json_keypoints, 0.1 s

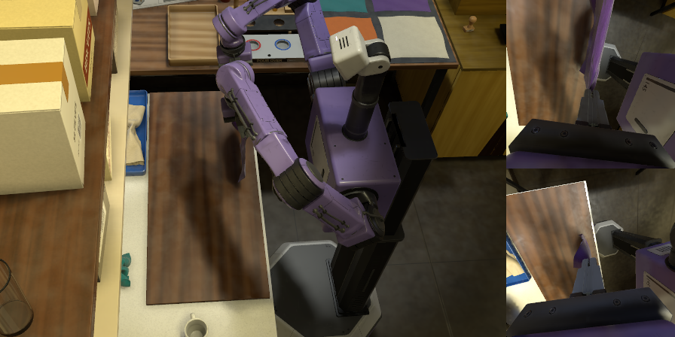R 334 -254 262, -15 1 -99, -99 2 15, 2. L 335 -61 262, -16 0 -99, -99 0 16, 2. Base. Camera 494 979 1540, -11 -58 -81, -99 10 6
{"right": {"points": [351.8, -254.9, 380.6, 344.6, -254.2, 260.4, 323.1, -253.7, 263.6]}, "left": {"points": [353.4, -61.3, 380.9, 324.1, -61.0, 264.0, 345.5, -61.0, 260.6]}, "base": [0.0, 0.0, 0.000]}

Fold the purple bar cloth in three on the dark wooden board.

{"right": {"points": [341.8, -265.8, 386.1, 332.8, -265.6, 265.8, 309.9, -265.0, 269.8]}, "left": {"points": [344.0, -73.7, 385.3, 312.1, -72.5, 269.1, 334.5, -72.9, 265.2]}}
